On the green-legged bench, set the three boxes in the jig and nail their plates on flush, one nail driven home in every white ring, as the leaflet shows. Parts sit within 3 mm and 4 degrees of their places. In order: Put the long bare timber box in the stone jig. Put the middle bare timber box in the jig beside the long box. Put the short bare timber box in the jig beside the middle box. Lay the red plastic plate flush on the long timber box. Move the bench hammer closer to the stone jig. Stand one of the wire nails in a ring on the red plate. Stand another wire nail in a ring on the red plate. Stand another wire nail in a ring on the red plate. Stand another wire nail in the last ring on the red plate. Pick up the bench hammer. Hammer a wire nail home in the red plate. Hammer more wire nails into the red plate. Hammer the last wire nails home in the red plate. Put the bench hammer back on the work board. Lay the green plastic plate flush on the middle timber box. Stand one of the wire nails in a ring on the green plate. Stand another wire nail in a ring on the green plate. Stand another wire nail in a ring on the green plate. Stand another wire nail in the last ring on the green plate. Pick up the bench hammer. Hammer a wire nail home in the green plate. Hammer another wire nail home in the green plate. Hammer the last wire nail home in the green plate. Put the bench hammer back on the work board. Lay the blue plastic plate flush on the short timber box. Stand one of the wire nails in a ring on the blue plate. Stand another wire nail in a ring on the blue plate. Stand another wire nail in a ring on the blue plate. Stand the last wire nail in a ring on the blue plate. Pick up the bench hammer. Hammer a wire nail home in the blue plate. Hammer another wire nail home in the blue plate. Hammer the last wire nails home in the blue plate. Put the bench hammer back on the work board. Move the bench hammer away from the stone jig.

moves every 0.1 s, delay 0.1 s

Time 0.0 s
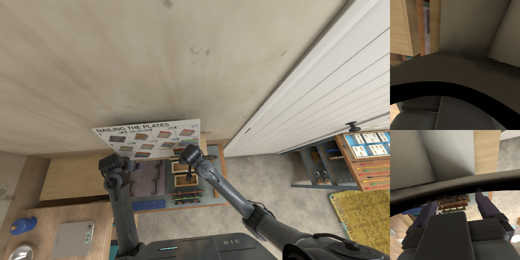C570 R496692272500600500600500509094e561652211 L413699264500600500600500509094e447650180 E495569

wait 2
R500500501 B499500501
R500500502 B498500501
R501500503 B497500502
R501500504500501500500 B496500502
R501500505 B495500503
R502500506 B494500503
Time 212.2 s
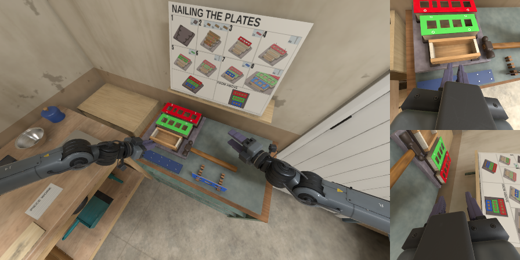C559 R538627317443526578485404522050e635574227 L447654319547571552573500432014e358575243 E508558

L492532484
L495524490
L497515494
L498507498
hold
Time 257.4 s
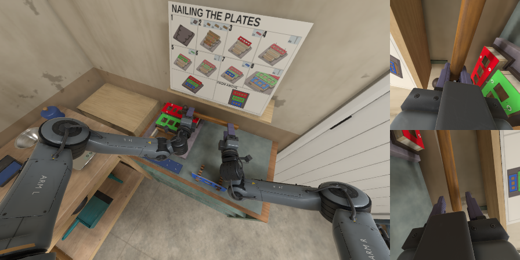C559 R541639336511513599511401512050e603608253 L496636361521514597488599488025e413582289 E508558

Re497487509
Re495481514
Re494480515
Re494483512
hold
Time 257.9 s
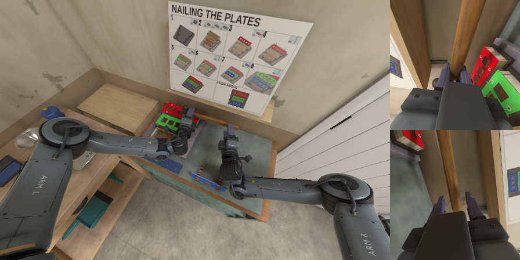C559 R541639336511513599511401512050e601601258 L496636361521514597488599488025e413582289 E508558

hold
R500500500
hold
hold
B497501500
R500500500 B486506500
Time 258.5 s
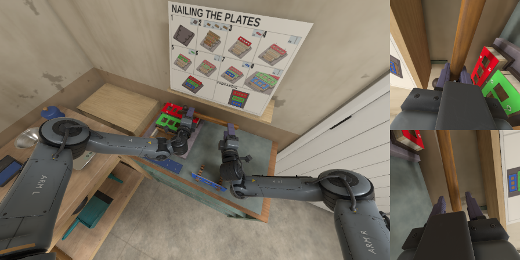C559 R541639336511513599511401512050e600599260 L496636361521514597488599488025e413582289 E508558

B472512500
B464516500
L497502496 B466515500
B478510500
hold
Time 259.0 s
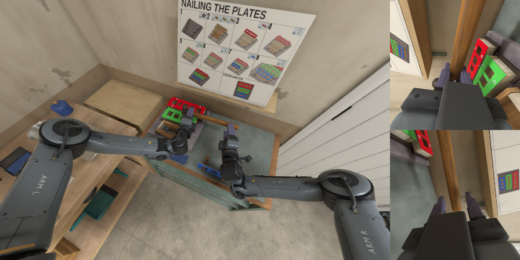C559 R541639335511514598511401512050e601599260 L496637360521515597488599488025e413582290 E508558

hold
hold
hold
hold
hold
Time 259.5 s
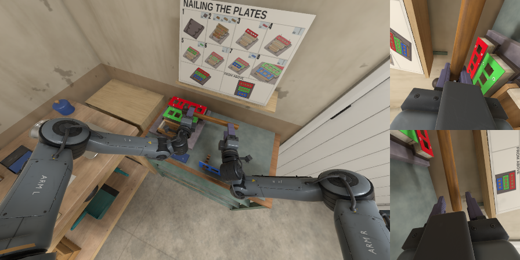C559 R541639336511513599511401512050e600599259 L496636361521514597488599488025e413582289 E508558

hold
hold
hold
R498501504500502501500e496512497
R498502510501504501500e494522494
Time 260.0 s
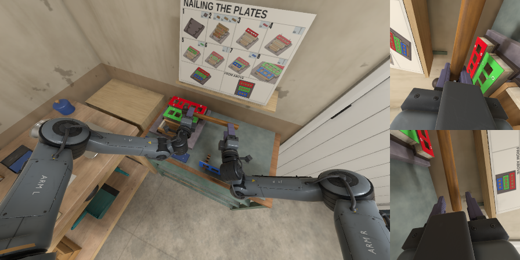C559 R541639336511513599511401512050e600599260 L496636361521514597488599488025e413582289 E508558

R501503517501503501500e498518492
R503503522e504510492
R505503520e505505494
R504502514499500500500
hold
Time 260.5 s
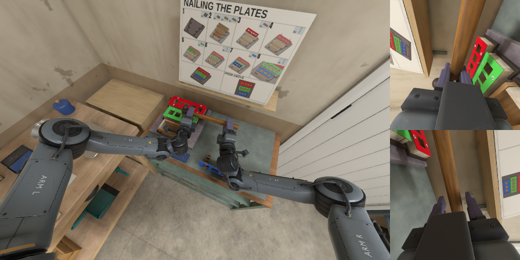C559 R542640345515513598513401511050e600607256 L496636361521514597488599488025e413582289 E508558

R500500502
hold
R500500500500500500460
R500500500500500500460
R499500500500500500460
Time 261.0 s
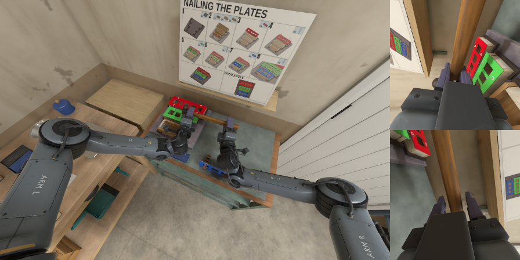C559 R542641346515513598513401511050e601607256 L496636361521514597488599488025e413582289 E508558

R500500501500500500460
R500500501500500500467
hold
hold
hold
Re499494504
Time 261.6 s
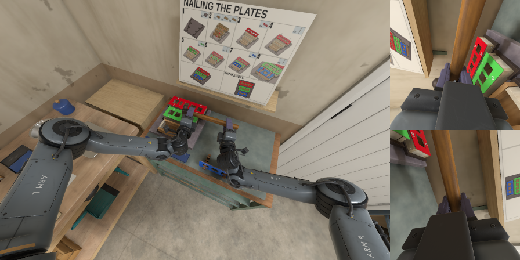C559 R542641346515513598513402511029e601607256 L496636361521514597488599488025e413582289 E508558

Re498483510
R500499501e496476514
Re494473515
Re493474514
Re493474513
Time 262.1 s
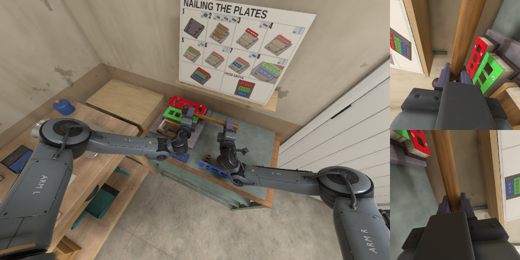C559 R542641346515513598513401511029e598595263 L496636361521514597488599488025e413582289 E508558

Re493477511
hold
hold
hold
hold
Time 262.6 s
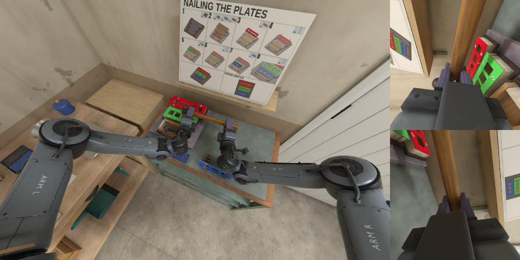C559 R542641346515513598513402511029e596589265 L496636361521514597488599488025e413582289 E508558

hold
R507487512503498505500e518509487 L507477508503498505500
R512480519504496507500 L512467512503496506500
R508509504496497490500 L508526499496497489500
R498537487490498475500e493511501 L498581484490499475500
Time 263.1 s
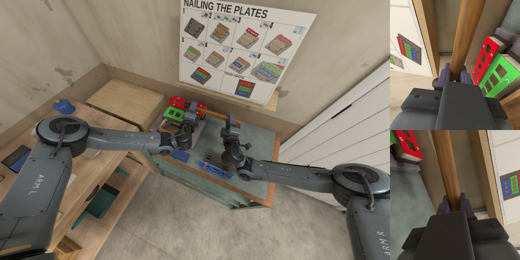C559 R545639350512513598510401512029e603591260 L499635363518514597491599487025e415585289 E508558

R495508495499499498500 L497514493499500497500
R500468514510500524500 L504426513509500523500e493456506
R501490510503500506500 L503478509502500505500e498487503
R496536488490500476500 L496577488490500475500e508545493
R496523485494500488500 L497545484496501489500
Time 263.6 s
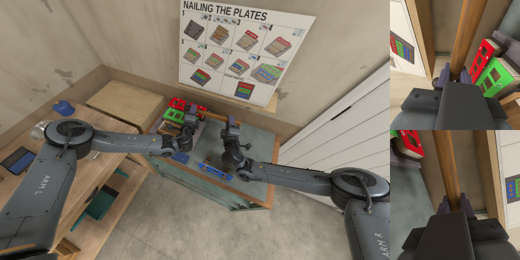C558 R544644348513516598500401516028e601595260 L498647362519517597502598483025e417591288 E508558

R502471509509500522500 L505431507509500522500
R504472516507500517500 L505443514506500516500
R498519497494500485500e492500505 L498543497494500484500e504526496
R495540480490500477500 L493581480491500477500e511542494
R499497495502500506500 L501485494503501506500e501486503
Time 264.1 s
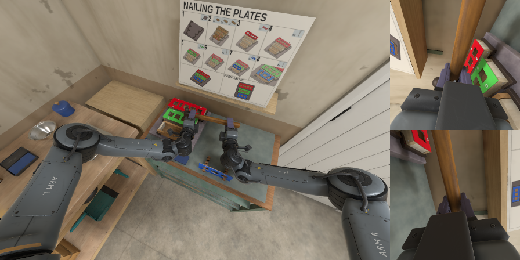C559 R544646347513516598499401517029e601595261 L498648361519515597504599484025e419591289 E508558

R505463519510500524500 L506422516508500526500e489453507
R502492510502500502500 L503486509501500501500
R496540483489500475500 L494584484490500474500
R496524483495500489500 L495544482495500489500e505522497
R503469510509500522500e510497494 L504429508509500522500e493455507
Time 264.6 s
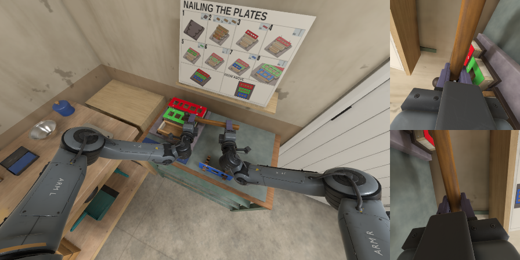C559 R543647347513517598499401517029e601596260 L498648361520514597505599484025e418592289 E508558

R505470518507499516500 L505441517506500516500e492468506
R499519497494500486500 L498542498494500485500e502528495
R495541479490500478500 L492582480491500477500e510545493
R499498494502500506500 L499487493503500506500e502488503
R506461519510500524500 L506423516509500525500e491452506
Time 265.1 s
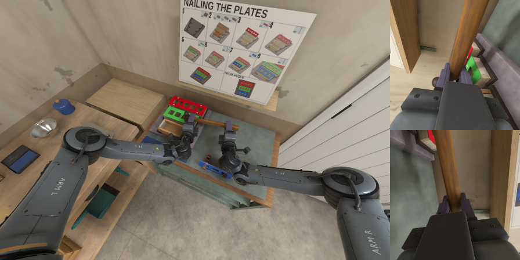C559 R544645348512515598507401514028e602596261 L498643361518515597493599486024e418587291 E508558

R503491511501500502500 L504485510501500501500e497494500
R495540484489500474500 L493584485489500474500e507551491
R495525482495500488500 L495546482495500488500e506523497
R503471509509500522500 L504432508509500521500e494458506
R506467519507500518500 L505436517507500517500e491465506
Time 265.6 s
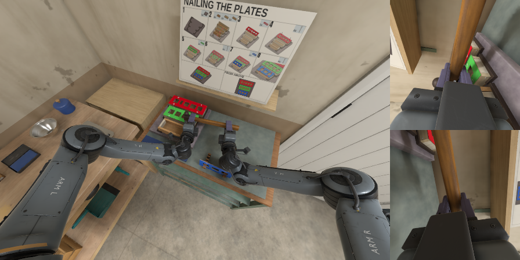C559 R544642349511513599513401511028e603596260 L499637362517514598487598488024e418583291 E508558

R500514499495500488500 L499533500495500487500e502523496
R495542479490500475500 L492587480490500475500e510549492
R498505491501500502500 L498502490501500501500e503496501
R505459520511500526500 L505420515509500527500e489450507
R504483514503500508500 L504467513502500507500e493484503
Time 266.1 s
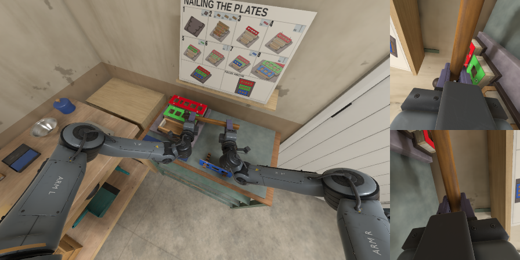C559 R544640351510511599517402509028e603597259 L499633363517512598484598491024e418581291 E508558

R497535487490500476500 L494576488489500476500e505549492
R495533479492500482500 L493565480492500483500
R501480504506500515500 L501453502506500514500
R506463521509500521500 L505427517508500521500
R502504504498500495500 L501511504498500493500e502508499
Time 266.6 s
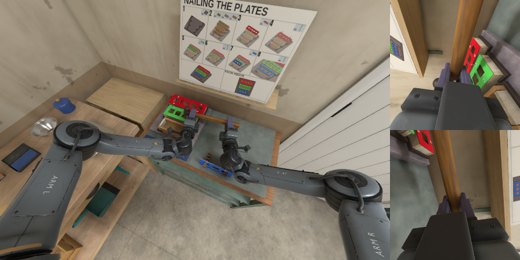C559 R544641350511512599515402510028e602598260 L499635363517513598486598489024e418586291 E508558

R496542480489500474500 L493588481489500473500e509554491
R499516482496500491500 L496532483496500490500e500526495
R505473505506500513500 L501453504505500514500e491477504
R506471514505500512500 L503450513505500512500
R504487509 L501478509
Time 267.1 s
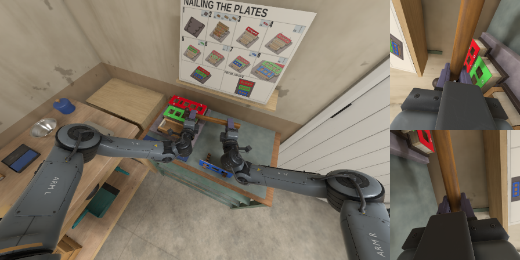C559 R545641349511513599511401512028e604597258 L499637362518514597490599488024e416586289 E508558

hold
hold
hold
hold
hold
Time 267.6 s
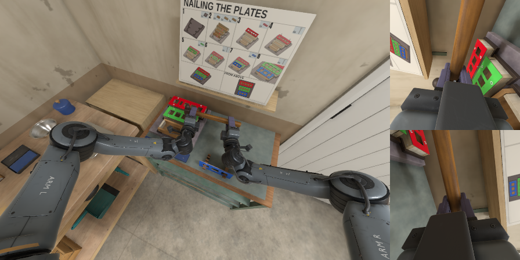C559 R545641349511513599511401512028e604597258 L499637362518514597490599488024e416586289 E508558

hold
hold
hold
R502492507504500508500 L501477507504499508500
R502491509505500512500 L502469508505499512500
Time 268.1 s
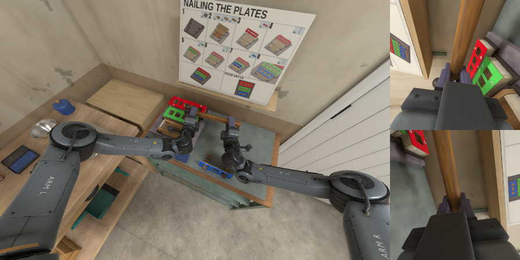C559 R545639350510512599516402510028e604597258 L499633363517513598484598490024e416584290 E508558

R498519496497500493500 L498531496497499492500
R495549480488500471500e483505509 L492599480488499470500e512558490
R497522487495500488500 L497543486495500487500e506521497
R504468513509500521500 L505432511509501520500e495457509
R504477514505500512500 L504456513505500511500e494477504
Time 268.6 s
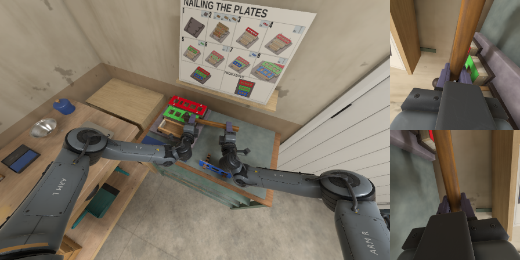C559 R544643349511513599513402511029e603599259 L499638362517514598486598489025e418586291 E508558

R498525492492500482500 L496557493492499480500e504538492
R496528484493500484500 L494557484494500483500
R502479504507500516500 L502450502507500515500
R504471516507500516500 L504444513505499517500
R500513500495500488500e494499504 L499535501495500486500e503524494
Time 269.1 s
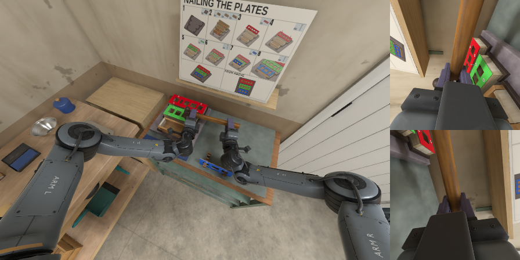C559 R545641350511512599516402510029e603599257 L500635363517513598485598489024e417585290 E508558

R496531485492499480500 L494568486492500480500e508538493
R500491497504500509500 L500475496504500508500e501480505
R505469514508500520500 L505436511507500520500
R502502505498500495500 L502510504498500493500
R497532487491500478500 L495571487492500477500
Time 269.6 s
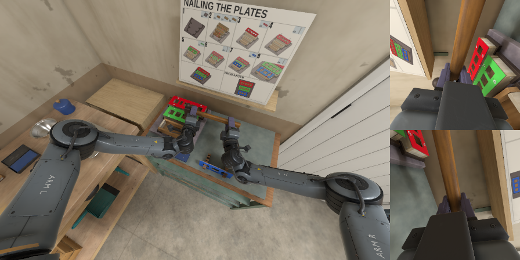C559 R545642350511512599514402510029e603600257 L500636363517514598486598489024e417585289 E508558

R498502493501500502500 L499499492501500501500e503495502
R503465514509500523500 L504430510508500523500e494452510
R503491509501500502500 L503487508501500500500e498495501
R498532488490500477500e489501507 L496573489491500476500e506548490
R498517484495500489500e496498504 L496537484495500488500e504520496
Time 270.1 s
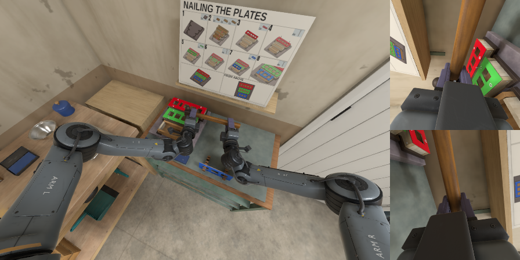C558 R545646349512515598505401514029e603600256 L499645362518516597496599485024e417588288 E508558

R504474502505500512500e511492495 L501453501505500512500e494469507
R506469513505500512500 L504447512506500513500e494469506
R505483510 L503472511
R501498500500500501500
hold
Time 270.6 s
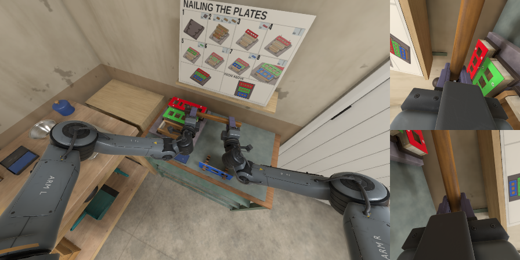C559 R545640349511513599511401512028e604598257 L500636362517514597490599487024e416586289 E508558

R501500500
hold
hold
hold
hold
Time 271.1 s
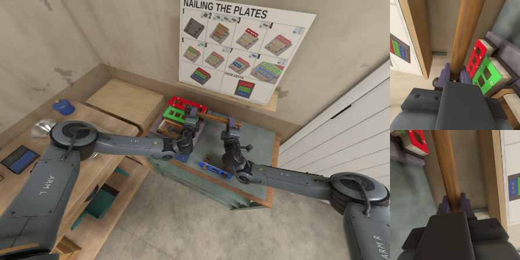C559 R545641349511513599511401512028e605598257 L499637362517515597489599487024e416586290 E508558

hold
R505499506500502500500 L503497510501502500500
R508499510500504500500 L507498518501504500500
R510500515500506501500 L510498525501505500500
R511500517500507501500 L512498529501506500500
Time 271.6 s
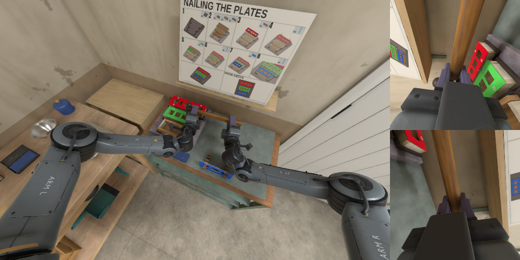C559 R547641352514513598512401511028e604598257 L502637366521515597489599488024e416587289 E508558

R510499514500506500500 L510497525501506499500
R507499509500504500500 L506497516500504499500
R504500504 L502498508
L500498503
R502499501
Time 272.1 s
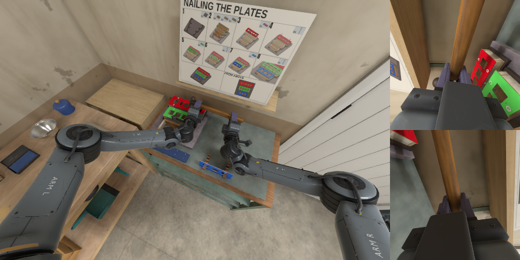C559 R550641357521513597512401511028e601600258 L506637375529515595488599488024e418589289 E508558

hold
hold
L499497502501500500500
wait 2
R501489504503501505500 L500477505504500504500
R501484505504501507500 L500470506505500506500e498481503
R496509496495501492500 L496523497496500491500e500513497
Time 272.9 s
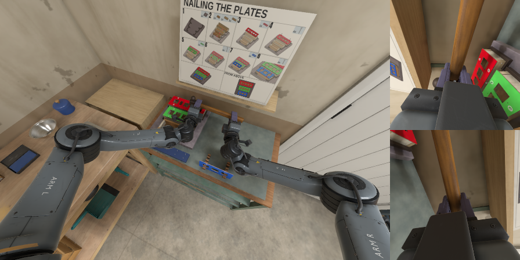C559 R550639357521512597515402509028e601600259 L506634375529514595485598490024e418587290 E508558

R494534486488501479500 L492573487488500478500e502544490
R498508495499500498500 L499513495499500497500e502506499
R505471513511500520500 L506434512512500519500e501460510
R502493508502500503500 L503486507501500501500e500494502
R495531490489500481500 L495567491489500479500e503542490
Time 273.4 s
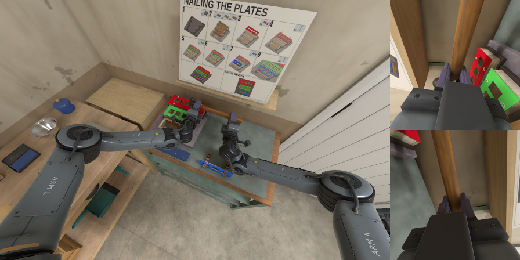C559 R550638358522511597517402508029e600601259 L506631376529513595484598491025e417588289 E508558

R497512491498500496500 L498519490499500496500e504510499
R505471510511500520500 L506432507512500520500e500457510
R503491509502500503500 L504483508501500503500e499492502
R496529492489500480500 L495566493489500479500e502544489
R496512491497500496500 L497520490498501496500e501511499
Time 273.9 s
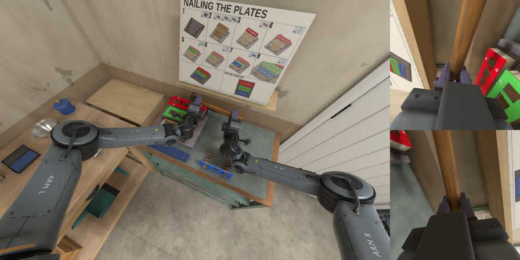C558 R550640358523513597513401510029e600602258 L506636376528514595488599489025e418589289 E508558

R504471508511500521500e508499496 L506432506512501520500e499457510
R502491508503500504500e502498499 L504483508502500502500e501492502
R496530492489500480500e490501506 L496566494489499478500e504543489
R497513491497500496500e498502501 L498520491498500495500e502511498
R504471507512500521500e508500495 L506430505512501520500e498456510
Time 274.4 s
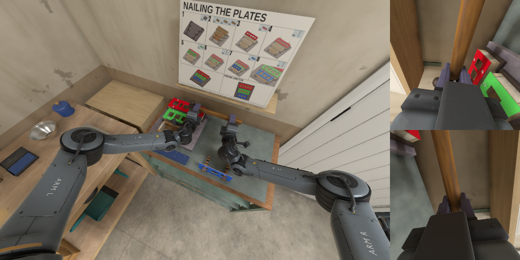C559 R548647355524516596502401516029e598602259 L504648374530516594500599484025e419593288 E508558

R502490508503500504500e503500498 L504482507502500503500e500491502
R496530493488500479500e491502504 L495568494489499479500e504545489
R497512491497500496500e497502501 L498521491498500495500e502511498
R504470508512500522500e508500495 L506428505512501521500e498454511
R502490509503500505500e503500498 L503479507502500504500e499489503
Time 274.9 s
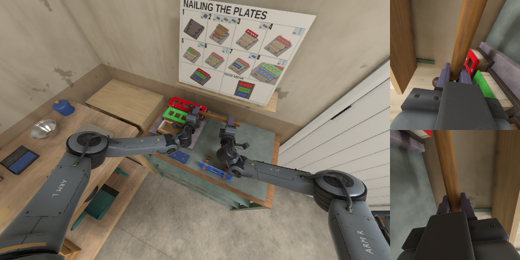C559 R548646355524515596506401514028e598602260 L504646374529516594494599485024e419593289 E508558

R496532492488500478500e491502505 L495572493488500477500e504547488
R496518488495500493500e496502502 L497533489496500492500e503519496
R504470507512500522500 L506427506512500521500e499454511
R504481511506500510500 L505461510505500508500e499479506
R497529494489500480500 L496565495489500478500e503544489
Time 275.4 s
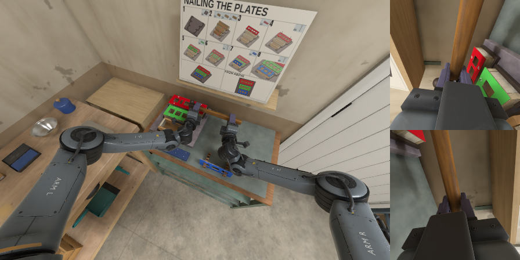C559 R550639358522510597520402506028e600602259 L506631376528513595482598492025e418587290 E508558

R495527486492500487500 L495553486493500486500e504531494
R502476504510500519500 L505440501511500518500e499463509
R504473514508499515500 L505446512508500514500e498469508
R498520499492500485500 L498547500492500483500e503533492
R495532485490500482500 L494566486490500482500e503540491
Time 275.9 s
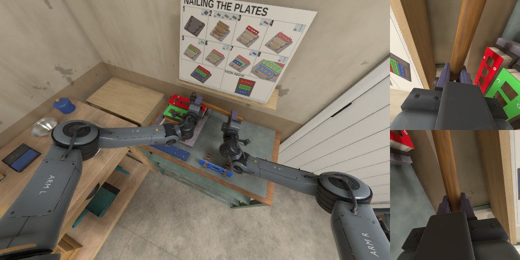C558 R549642359522512597514401510028e598603258 L506637377529514595488599489025e419594287 E508558

R501487498507500513500 L503463496507500512500e500475506
R506468515510500519500 L508434512510500518500e499459510
R501507505496500492500 L502520505496500490500e502517496
R495537483487500477500 L493580486487500476500e503550488
R498509484497500496500 L497516484498501496500e499508498
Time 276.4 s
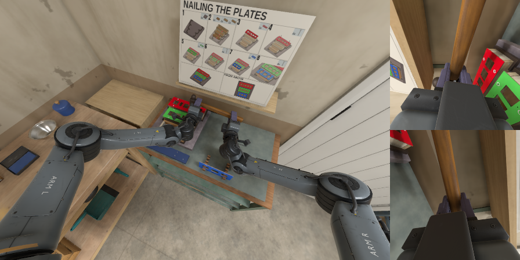C558 R549647356523515596504401515029e597603258 L505648375529517594497599483025e419598286 E508558

R506473505507500513500 L503453503506501515500e494468508
R508473514506500510500 L506453514506500509500e497475506
L502481509e499492502
Le500499501
hold
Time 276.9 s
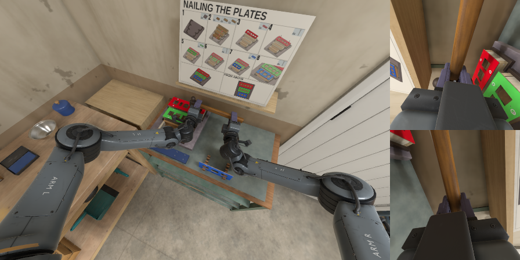C559 R550640357522513597513401510028e601602258 L506636375529514595487599489024e418589289 E508558

hold
hold
hold
hold
hold
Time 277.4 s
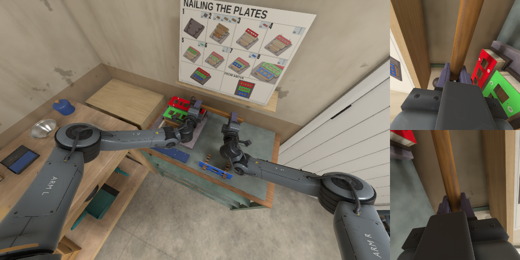C559 R550641357522513597513401510028e601602258 L506637375529514595487599489024e418588289 E508558

hold
hold
Re499487506
Re498477511
Re497475511
